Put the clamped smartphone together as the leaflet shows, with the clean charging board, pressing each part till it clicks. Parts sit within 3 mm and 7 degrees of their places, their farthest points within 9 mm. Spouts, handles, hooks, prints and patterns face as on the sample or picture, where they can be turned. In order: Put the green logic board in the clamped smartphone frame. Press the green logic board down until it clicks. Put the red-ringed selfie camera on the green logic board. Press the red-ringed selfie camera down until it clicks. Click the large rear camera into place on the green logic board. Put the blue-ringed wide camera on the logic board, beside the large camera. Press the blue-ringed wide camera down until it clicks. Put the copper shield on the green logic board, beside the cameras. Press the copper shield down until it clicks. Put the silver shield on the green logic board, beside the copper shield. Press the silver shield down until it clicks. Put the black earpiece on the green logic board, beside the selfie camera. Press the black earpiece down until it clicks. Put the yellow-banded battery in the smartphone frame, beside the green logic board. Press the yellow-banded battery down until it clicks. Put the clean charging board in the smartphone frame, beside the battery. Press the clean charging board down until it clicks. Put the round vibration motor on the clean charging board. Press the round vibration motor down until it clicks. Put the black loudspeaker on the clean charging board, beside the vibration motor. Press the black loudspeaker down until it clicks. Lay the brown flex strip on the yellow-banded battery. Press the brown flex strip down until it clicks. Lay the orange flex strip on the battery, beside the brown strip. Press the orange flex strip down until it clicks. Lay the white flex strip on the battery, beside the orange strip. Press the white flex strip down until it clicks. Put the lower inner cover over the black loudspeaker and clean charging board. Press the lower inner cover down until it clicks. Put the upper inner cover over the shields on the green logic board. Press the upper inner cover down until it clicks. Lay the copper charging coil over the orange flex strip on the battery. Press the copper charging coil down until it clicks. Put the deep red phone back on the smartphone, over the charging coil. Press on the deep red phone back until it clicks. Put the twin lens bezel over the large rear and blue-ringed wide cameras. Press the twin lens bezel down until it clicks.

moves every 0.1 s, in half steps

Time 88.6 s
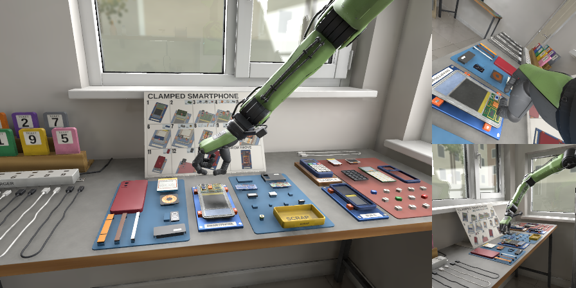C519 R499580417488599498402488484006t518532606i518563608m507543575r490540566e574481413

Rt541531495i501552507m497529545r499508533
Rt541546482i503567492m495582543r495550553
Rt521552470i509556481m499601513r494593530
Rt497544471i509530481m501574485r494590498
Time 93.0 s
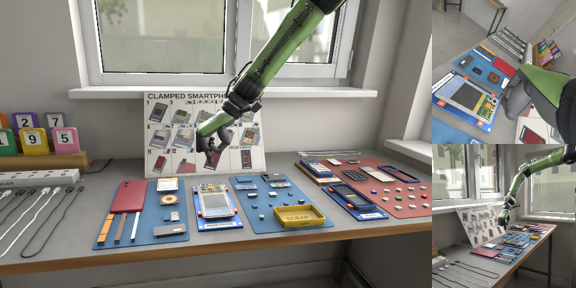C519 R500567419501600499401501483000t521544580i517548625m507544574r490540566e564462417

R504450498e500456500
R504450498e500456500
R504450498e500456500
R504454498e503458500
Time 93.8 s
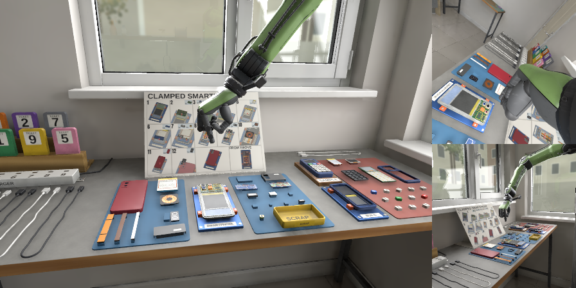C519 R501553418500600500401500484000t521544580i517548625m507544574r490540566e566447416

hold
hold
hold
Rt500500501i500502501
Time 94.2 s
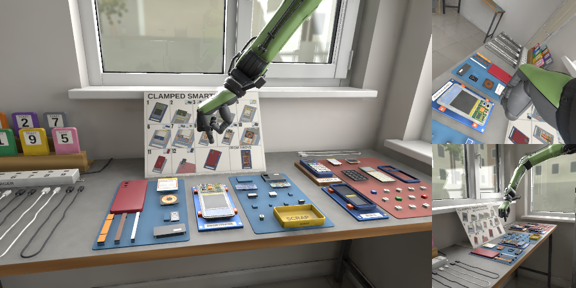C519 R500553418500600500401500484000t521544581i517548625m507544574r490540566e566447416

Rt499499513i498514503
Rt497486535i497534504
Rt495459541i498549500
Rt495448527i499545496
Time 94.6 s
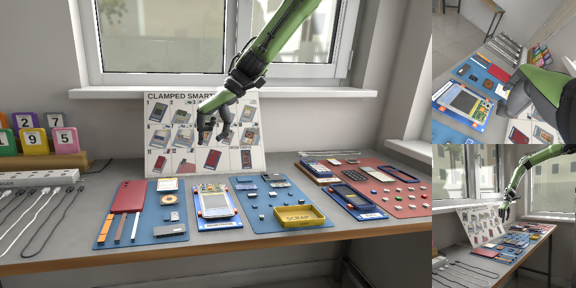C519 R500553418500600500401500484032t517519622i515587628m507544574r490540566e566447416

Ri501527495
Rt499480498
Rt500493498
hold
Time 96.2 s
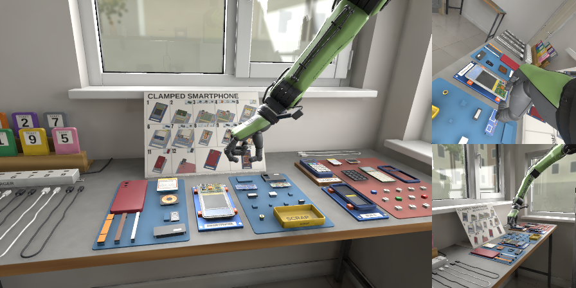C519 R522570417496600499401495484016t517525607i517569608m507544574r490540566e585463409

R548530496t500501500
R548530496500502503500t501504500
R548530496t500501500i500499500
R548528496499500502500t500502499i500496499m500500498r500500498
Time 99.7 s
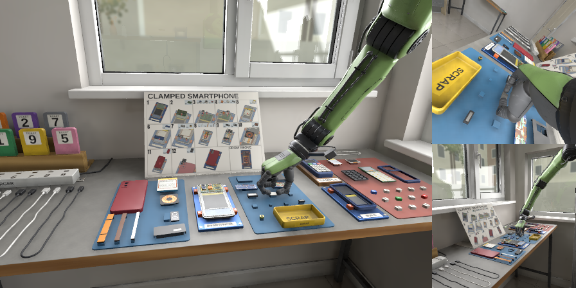C519 R545594415491600498402491484007t518531606i518562608m506544570r490540563e597486399

Rm500500497r500500497
R500494500498498499500
R497484500497498498500m500500497r500501497
R484480501497498498500
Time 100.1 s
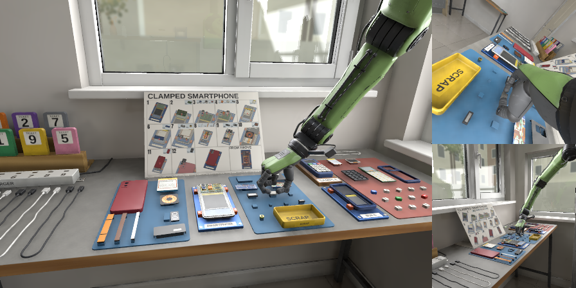C519 R545593415492600497402492483007t518531606i519562608m506544567r490541559e597484400

R468480503t499503499i500494498m500500497r500501498
R445476504
R428470504502500501500
R419466505t500504498m500501499r500501499
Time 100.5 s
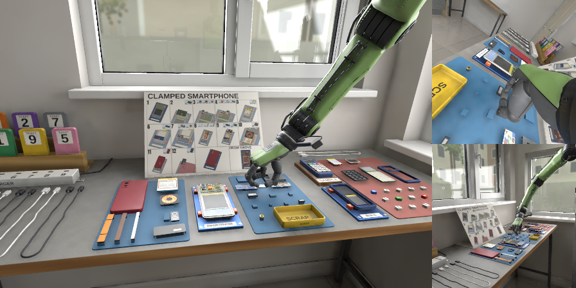C519 R534588416492600497402492483007t518531607i518561608m506544564r490542557e592480404

R419464505502502501500
R421460506502502501500
R424458506503502502500
R429458505
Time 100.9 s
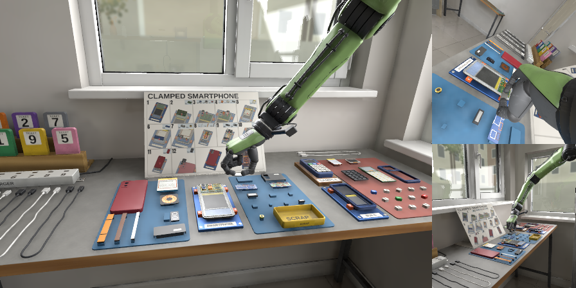C519 R517579417492600498402492484007t518531607i518561608m506545563r490543556e583475409

R436458502
R450464503
R463474503
R480484500
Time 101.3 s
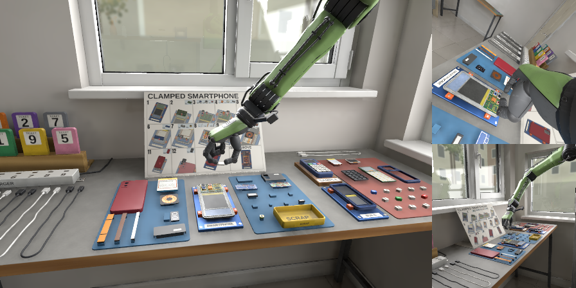C519 R506572418491600499402491484007t518531607i518561608m506545563r490543556e576469413

hold
hold
R500500500
R500506500
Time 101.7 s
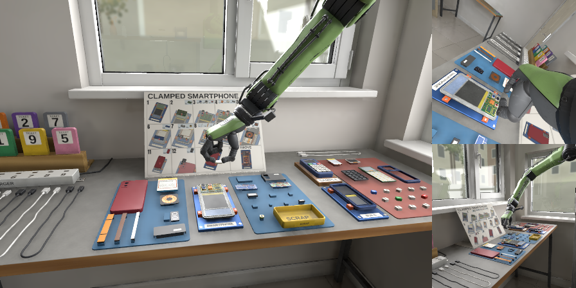C519 R504571418491600499402491484007t518531607i518561608m506545563r490543556e576469413

R500520500e500520500
R500536500e500536500
R499548502e504550498
R499556502e508558493
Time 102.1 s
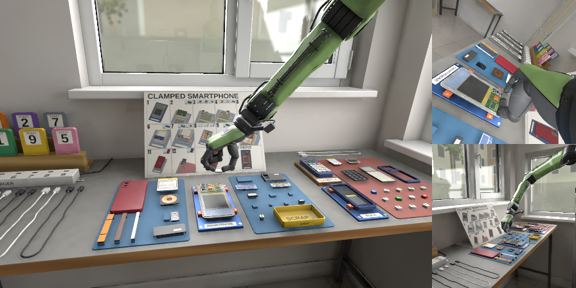C519 R505579418491600499402491485007t518531607i518561608m506545563r490543556e576476413

R498554499e506556495
R498550499e504550498
R497546500e500544500
R497536500e494532505
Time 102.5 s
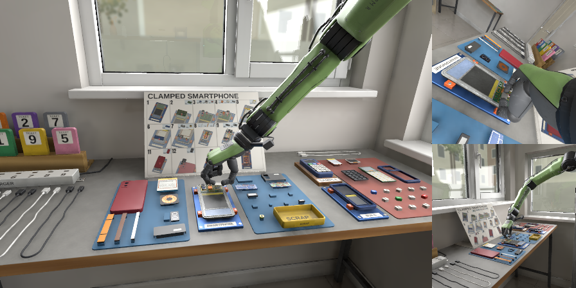C519 R505590418490600499402490485007t518531607i518561608m506545563r490543556e577487412

R497520500e491516506
hold
hold
hold
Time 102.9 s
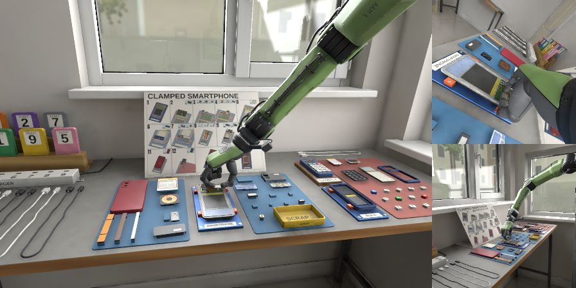C519 R504591418491600499402491484008t518531607i518561608m506545563r490543556e575489413

hold
R500500500
hold
hold
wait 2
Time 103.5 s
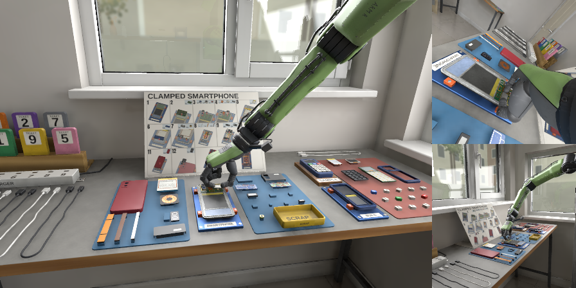C519 R504591418491600499402491484007t518531607i518561608m506545563r490543556e575489413

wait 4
Rt499502499i500497499
Rt500501500i500499500
Rt500499500i500501500
Rt500497500i500503500
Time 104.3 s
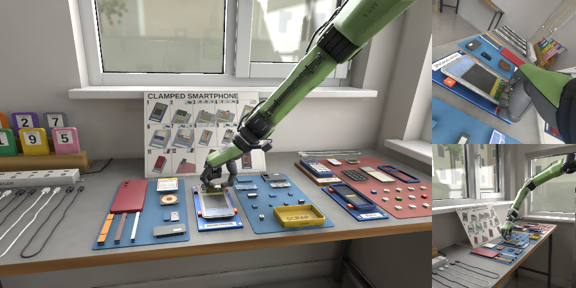C519 R504591418491600499402491484008t518530607i518562608m506545563r490543556e575489413

Rt500496501i500504500
Rt500497500
Rt500499500i499503501
hold
Ri499502501
hold
Ri499503501
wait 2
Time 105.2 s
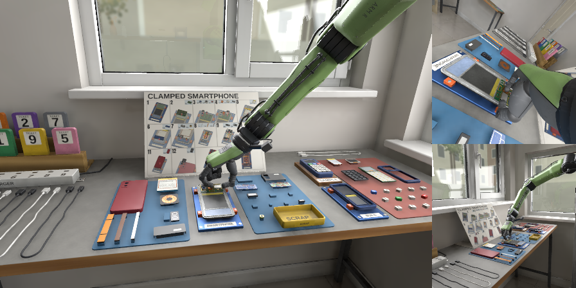C519 R504591418491600499402491484013t518527607i517566608m506545563r490543556e575489413

R500496500
R500484500e500484500
R500468500i500501500m500500502r500499502e500468500
R501456498i500499499m500499505r500499505e499456502
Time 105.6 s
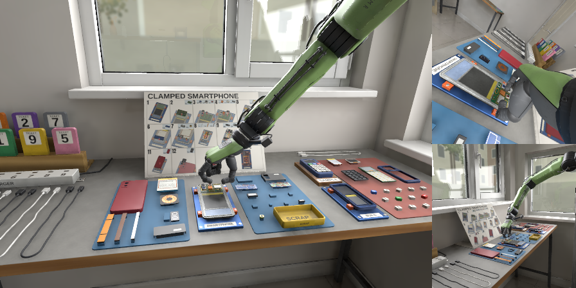C519 R504588418491600499402491484014t518527607i517568609m506545563r490542556e575485413

R501454498t500501499m500498507r500498506e500456500
R501464498m500499507r500499506e500464500
R501482498m500500506r500499505e500480500
R500496500
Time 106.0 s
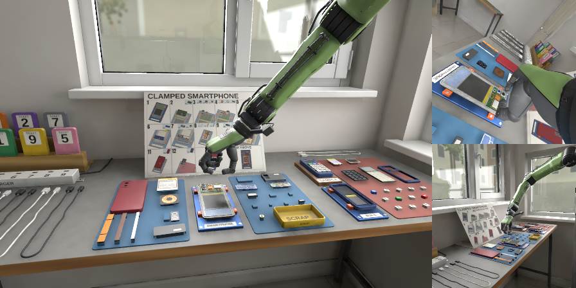C519 R504580418491600499402491484012t518528606i517567608m506543573r490540565e576478413

hold
Rr500500501
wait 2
Rt507503502i499505503m500500503
Rt529518502i499523510m499503521r500499510
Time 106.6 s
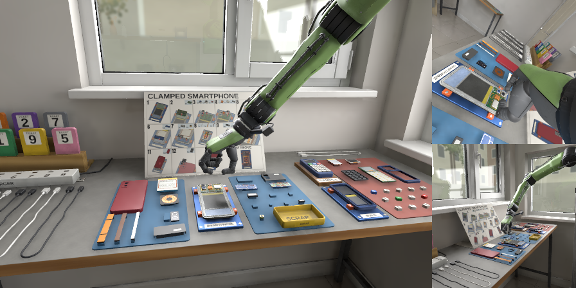C519 R504580418491600499402491484012t519528607i517568609m506543574r490540566e575478413

Rt544536493i501549506m497537549r498514540
Rt539551479i505564488m497591537r494560552
Rt515554469i510550480m499599506r493601520
Rt495542471i509525483r495584492
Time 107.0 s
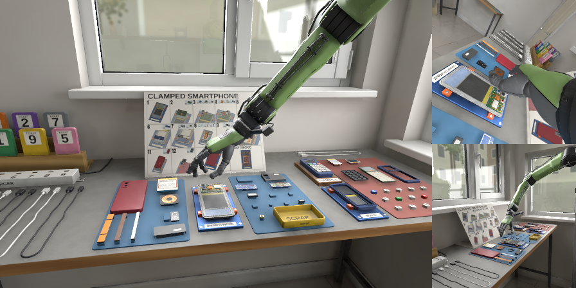C519 R504580418491600499402491484036t570580590i521636605m503626622r484599622e575478413

Rt492522483m501521486
Rt493507496i500495505m501501499r500509492
Rt497492507i493474520m500474513r501487509
Rt491477513i491443526m500423510r503444518
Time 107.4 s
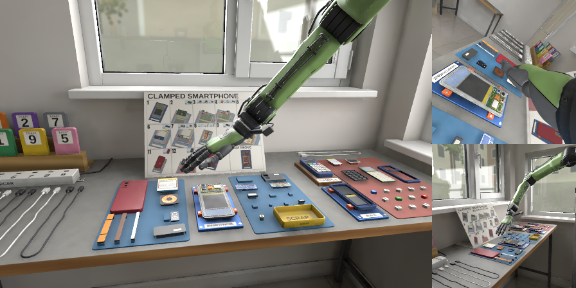C519 R504580418491600499402491484020t559600577i523631610m504639614r483637605e575478413

Rt481463511i493422516m501405472r506409491
Rt469456500i498438503m502433452r506421458
Rt474468495i501469496m502476463r507462448
Rt484481494
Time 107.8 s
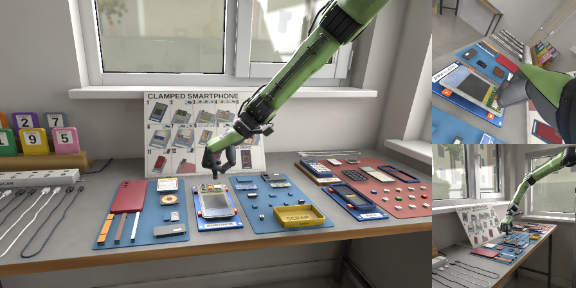C519 R504580418491600499402491484000t531554585i517548624m506545580r490540577e575478413

Rt493492498i500501500m500499494r500500491
Rr500500498
R503490502500500493500i499506502
R507480508502500484500t494495498i499508501
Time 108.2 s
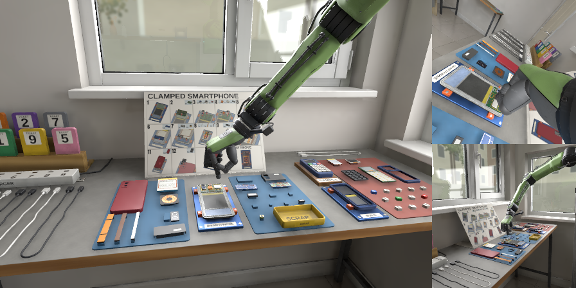C519 R505580418493600499401493484000t530548585i518544623m506544574r490540567e574476414

R505482506502500484500t494496498
Rt497497498i500501499
R502498501t497498498
hold
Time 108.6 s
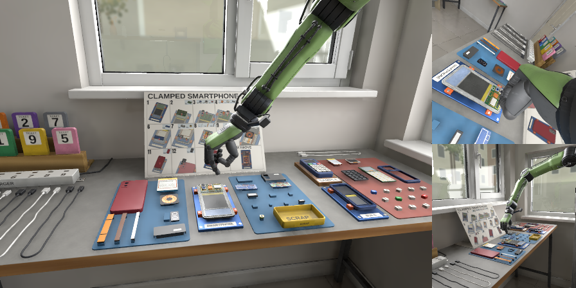C519 R505577419500600500401500484000t523543582i517549624m506544574r490540567e570471416

hold
Rt499501499
R498502499
R498512499e499512502
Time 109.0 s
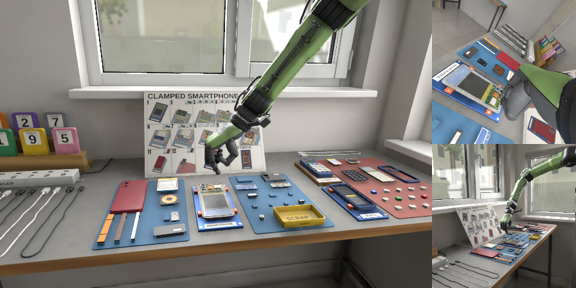C519 R506577419500600500401500484000t521544581i517549624m506544574r490540567e570471416

R500528500e499528502
R500540500e500540500
R500542500e499542502
R498534499e497532500
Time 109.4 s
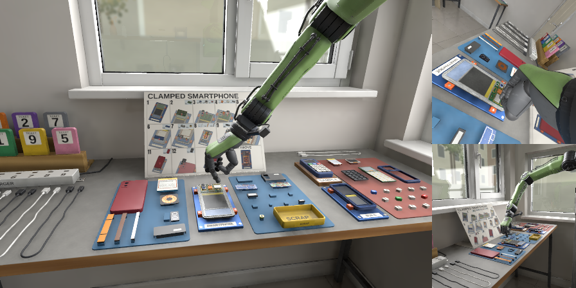C519 R506585419500600500401500484000t521544581i517549624m506544574r490540567e570478415

R498516499
Ri499502501
Ri498507503
Ri498507503
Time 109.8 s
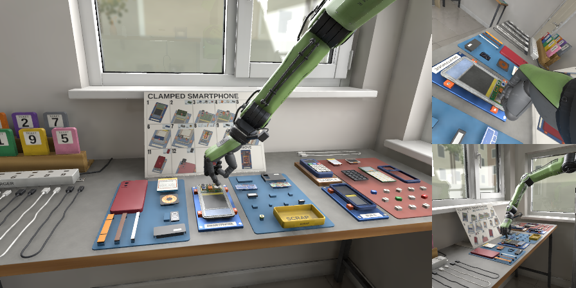C519 R505587419500600500401500484000t521544581i518547623m506544574r490540567e570480416

Ri499507503
Ri500502501
R502498501
R503488500e500484500
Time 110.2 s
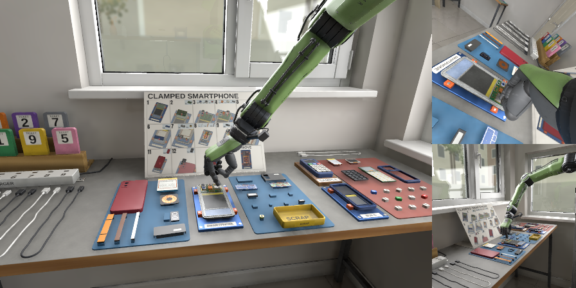C519 R505586419500600500401500484000t521544581i518548624m506544574r490540567e570480416

R503472500i500500501e500470500
R501456498i500500501e497456500
R501446498i500498500e492446501
R501442498i500499500e488442503
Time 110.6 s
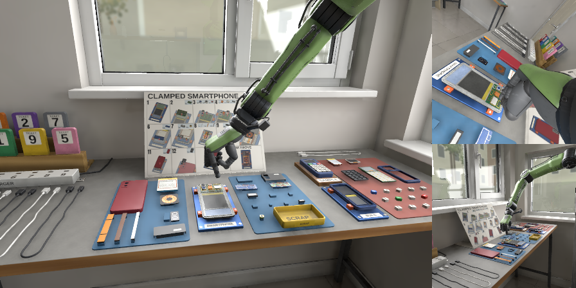C519 R505578419500600500401500484000t521544581i517548625m506544574r490540567e569471416

R501444498e490446503
R503450500e497454500
R506450499e500454500
R506448499e497454500
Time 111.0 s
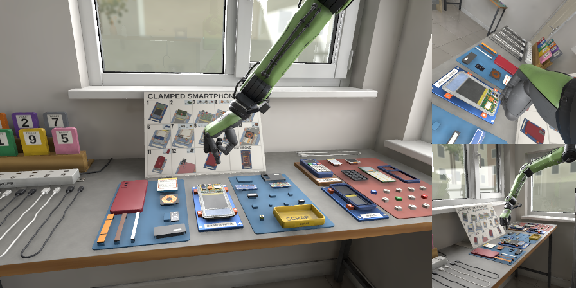C519 R505568420501600499401501484000t521544581i518547624m506544574r490540567e569460416

R504450498e500454500
R504450498e497454500
R504452498e500456500
R504450498e500456500
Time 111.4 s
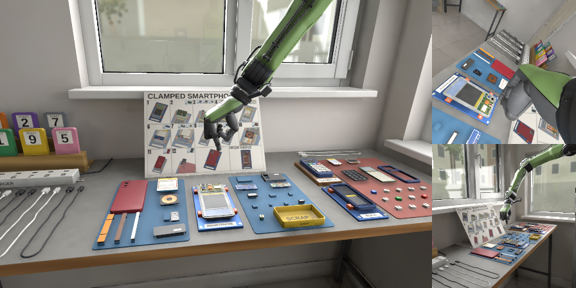C519 R505559420501600499401501484000t521544581i518547624m506544574r490540567e569450416

R504452498e500456500
R501458498e507462498
R501472498e510474497
R501486498502500501500e504488498
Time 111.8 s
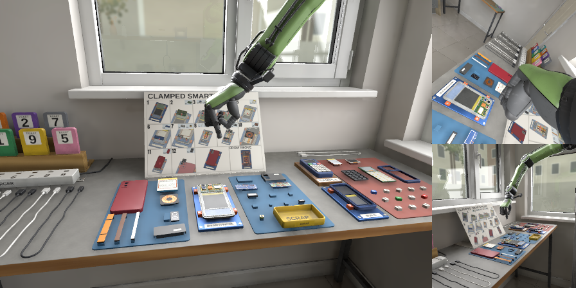C519 R505550419500600500401500484000t521544581i518547624m506544574r490540567e570443416

hold
hold
hold
Rt500501505i499507502
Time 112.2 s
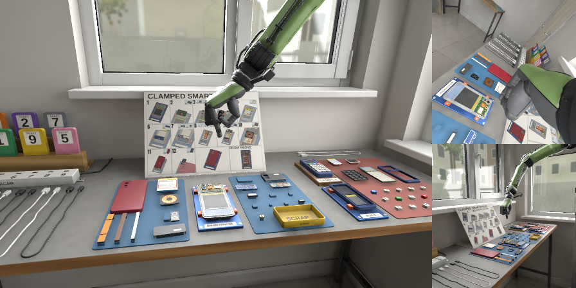C519 R505549419500600500401500484000t521544581i518547624m506544574r490540567e570442416

Rt498496522i497524504
Rt496476540i497543503
R500500500t495452536i499549498
Rt496454520i500537495
